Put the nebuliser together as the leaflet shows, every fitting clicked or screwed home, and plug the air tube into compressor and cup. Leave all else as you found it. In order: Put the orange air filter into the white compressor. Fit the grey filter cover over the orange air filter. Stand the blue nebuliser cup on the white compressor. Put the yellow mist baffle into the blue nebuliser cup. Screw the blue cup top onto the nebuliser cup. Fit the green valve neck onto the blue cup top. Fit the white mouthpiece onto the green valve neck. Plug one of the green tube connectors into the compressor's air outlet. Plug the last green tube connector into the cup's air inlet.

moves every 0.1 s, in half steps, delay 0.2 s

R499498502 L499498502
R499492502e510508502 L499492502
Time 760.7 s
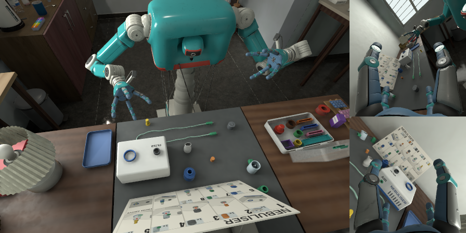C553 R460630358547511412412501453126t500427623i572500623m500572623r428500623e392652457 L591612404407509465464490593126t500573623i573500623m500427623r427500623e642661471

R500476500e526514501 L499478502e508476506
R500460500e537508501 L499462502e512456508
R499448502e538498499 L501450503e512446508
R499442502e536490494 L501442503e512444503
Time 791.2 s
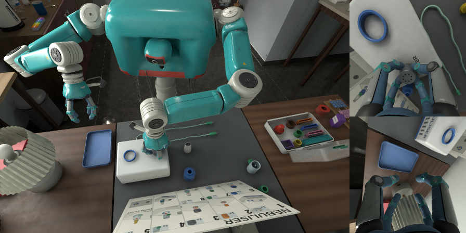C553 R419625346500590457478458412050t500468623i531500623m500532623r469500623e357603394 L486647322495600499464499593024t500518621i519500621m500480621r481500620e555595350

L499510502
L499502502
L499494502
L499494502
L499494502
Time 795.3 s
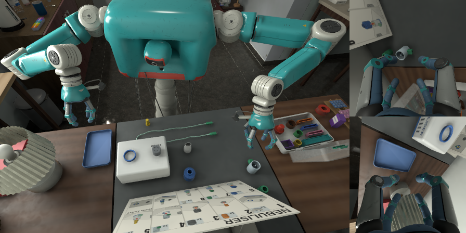C553 R419625338500591458478459412050t500468623i531500623m500532623r469500623e356603386 L581643326509591459440538571061t500537623i537500623m500463623r463500623e630578391

hold
hold
hold
hold
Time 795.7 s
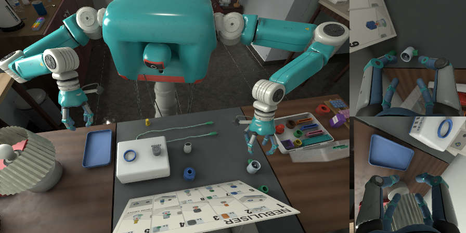C553 R419625338500590457478458412050t500468623i531500623m500532623r469500623e356602386 L580643324509591459440538571061t500537623i537500623m500463623r463500623e630578390

hold
hold
hold
L502508490510500502500t500497500i497500500m500504500r503500500
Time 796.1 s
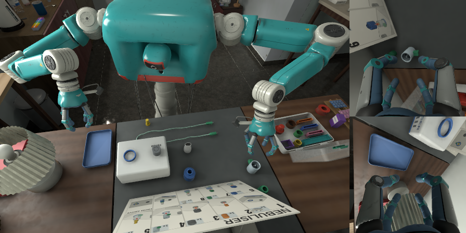C553 R419625337500590457478458412050t500468623i531500623m500532623r469500623e356603386 L580643324509591459440538571061t500537623i537500623m500463623r463500623e630578389

L504518482523502503500t500496500r504500500
L504524476529502504500t500499500i499500500m500501500r501500500
L504528471532502506500t500493499i488500497m500511497r511500498
L505530469535502505500t500499500i499500500m500501500r502500500
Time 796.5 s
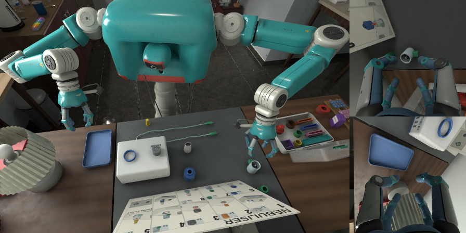C553 R419625337500590457478458412050t500468623i531500623m500532623r469500623e356603386 L580645322507594466440531574056t500535623i535500623m500465623r464500623e629580387

L504530471535502505500t500493499i490500498m500510498r510500498
L503538477529502504500t500502501i504500501m500496501r497500501
L503546484520502504500m500496501
L501544492510500502500t500503501
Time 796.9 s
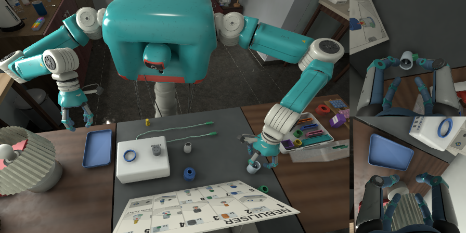C553 R419625337500591457478459412050t500468623i531500623m500532623r469500623e356603386 L581653315502600493440506580045t500530622i528500622m500472622r471500622e622588375

L500534500
L501516503
hold
hold
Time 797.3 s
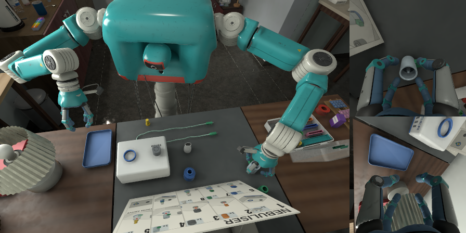C553 R419625337500591457478459412050t500468623i531500623m500532623r469500623e356603386 L581661314500600500441500580052t500533623i533500623m500467623r467500623e620592372

hold
L500498500
R503498503 Lt500496500i497500500m500504500r503500500
R513502510504498502500e501490492 Lt500488500i489500500m500511500r511500500
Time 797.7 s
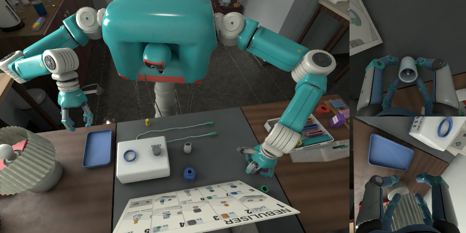C553 R419625337500591457478459412050t500468623i531500623m500532623r469500623e356603386 L582662314500600500441500580053t500533623i533500623m500467623r467500623e620592373

R528506517506494501500e508482482 Lt500488500m500512500
R549512528513490501500e517476466 Lt500489500i489500500m500512500r511500500
R569518542516486503500e533482451 Lt500495500i495500500m500505500r505500500
R581520549519482502500e548482442 Lt500499499i499500500m500502499r501500500
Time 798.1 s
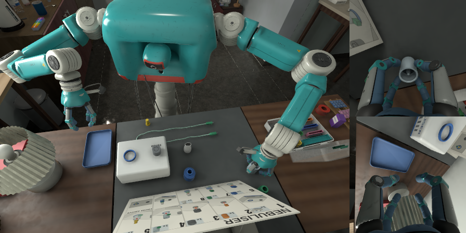C553 R423627340500592461480461410050t500468623i531500623m500532623r469500623e358599382 L582662314500600500441500580034t500523623i525500623m500475623r475500623e620593373

R586524552521480503500e554478437 Lt500486493i482500491m500520490r518500491
R588526552523480503500e567478433 Lt500475485i467500479m500535478r533500479
R590524553523482503500e575478435 L499494502t500469479i460500469m500542468r540500469
R588524552523482503500e581492442 L500480500t500470479i460500468m500542466r540500468
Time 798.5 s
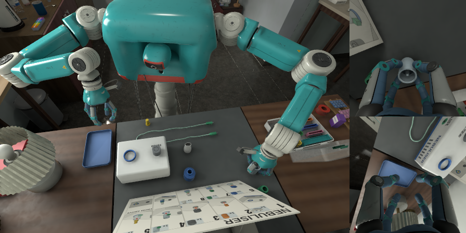C553 R440632350502597474494474404050t500468623i531500623m500532623r469500623e370595369 L581662314500600500441500580030t500521623i522500623m500477623r478500623e620593373

R586524552523482503500 L497464503t500470479
R583524550521482503500 L474450504m500542465
R575522547519484502500e581500466 L447444505
R557516534514488502500e562488475 L420446504500498500500
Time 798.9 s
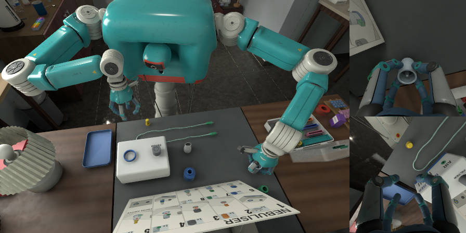C553 R458638362501600491507491401050t500468623i531500623m500532623r469500623e389596358 L581657314500600500441500580028t500519622i521500622m500477623r479500622e620590372

R536508523508492501500 L404454505
R518504513504494500500 L399458505500498500500
L398458507500498500500
L398456507500496500500
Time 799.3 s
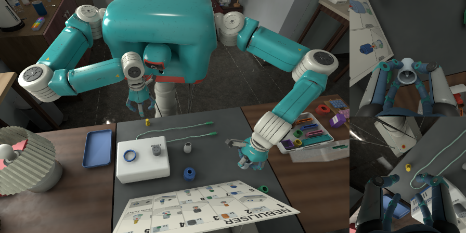C553 R469641369499600500516500401050t500468623i531500623m500532623r469500623e399595355 L563647314500600500440500580028t500519622i521500622m500478623r479500622e612589364

L398458507
L399458505
L401458506500498500500
L398456507
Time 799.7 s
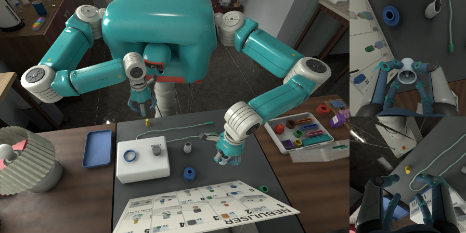C553 R469641369500600500517500401050t500468623i531500623m500532623r469500623e399595355 L541639315500600500438500579028t500519622i521500622m500478623r479500622e599588353

L400458508497498501500
L398458507497496501500
L399458505
L398458507500498500500
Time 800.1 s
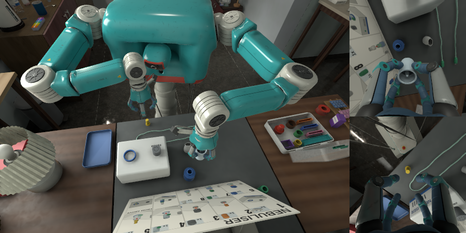C553 R469641369500600500517500401050t500468623i531500623m500532623r469500623e399595355 L520630316500600500437500578028t500519622i521500622m500478623r479500622e582585345

L398462507500498500500
L396472506
L394484507497498501500
L393498509497498501500
